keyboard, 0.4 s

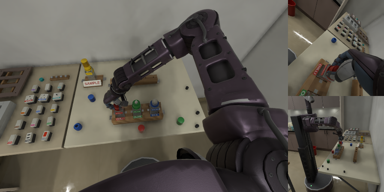R -132 526 274, 19 98 0, -98 19 0, 21, tips 22 21 104, 19 52 104, 4 58 104, -9 36 47, -18 35 43. Base. Head -19 58. Camera 657, 0 84 54, 100 0 0

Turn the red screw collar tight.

> d3 f2 s1 z32 thumb -6 -18 0 index 0 21 0 middle 1 18 0 ring 0 -2 3 little 1 -2 2
